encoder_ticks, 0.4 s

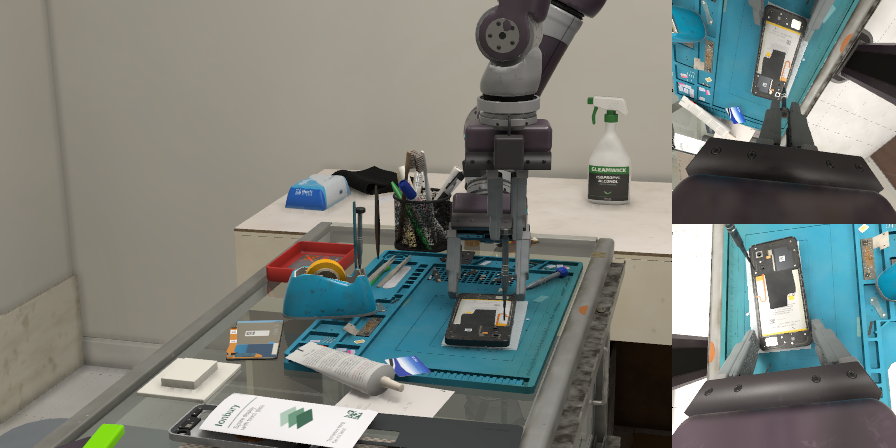R joints -20 31 78 43 65 40 47, 401 77 26, -8 59 -80, 99 14 0, 74. L joints -2 16 30 117 0 16 105, 358 178 136, 1 0 -100, -97 -23 -1, 14. Torso joints 900. Base. Camera 121 1414 486, 33 -91 -26, -94 -33 -3
1815,2401,2931,2532,2787,2505,2580,74,2024,2234,2391,3381,2051,2226,3242,14,900,0,0,2048

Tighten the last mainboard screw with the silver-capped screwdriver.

1816,2401,2931,2532,2788,2506,2580,68,2019,2229,2394,3385,2040,2222,3815,0,900,0,0,2048
